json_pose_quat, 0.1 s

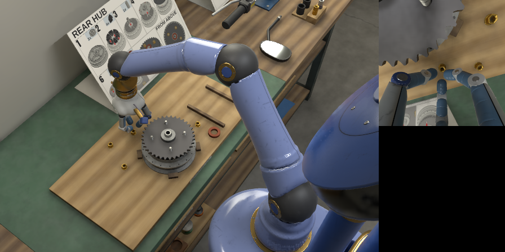R 583 11 62, -1 0 -100, 73 68 -1, 12, tips 0 -18 145, 11 6 144, -10 6 144. Camera -63 538 1157, 37 -46 -80, -77 -63 0
{"arm": {"position": [0.583, 0.011, 0.062], "rotation": [0.002, -0.400, -0.916, 0.002], "gripper": 0.012, "thumb": [0.000, -0.018, 0.145], "index": [0.011, 0.006, 0.144], "middle": [-0.010, 0.006, 0.144]}}

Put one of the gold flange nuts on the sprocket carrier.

{"arm": {"position": [0.584, 0.011, 0.057], "rotation": [0.000, -0.400, -0.917, 0.002], "gripper": 0.016, "thumb": [0.000, -0.018, 0.146], "index": [0.012, 0.006, 0.144], "middle": [-0.011, 0.006, 0.144]}}
